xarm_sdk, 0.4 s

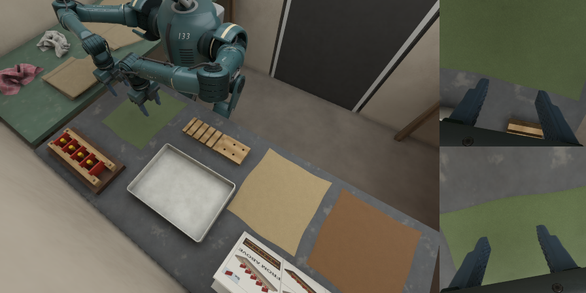R 354 -153 903, 0 0 -100, -100 0 0, 59. L 358 44 908, 0 0 -100, -100 0 0, 60. Base. Camera 650 615 1576, -38 -31 -87, -57 82 -4
right.set_servo_cartesian([354.0, -152.7, 903.3, 180.0, 0.3, -89.7])
right.set_gripper_position(460)
left.set_servo_cartesian([358.5, 44.4, 907.9, -179.7, -0.2, -90.0])
left.set_gripper_position(464)
base.move(0.0, 0.0, 0.0)

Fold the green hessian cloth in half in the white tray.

right.set_servo_cartesian([351.4, -153.9, 842.9, 180.0, 0.4, -89.7])
left.set_servo_cartesian([357.8, 43.8, 846.7, -179.7, -0.3, -90.0])
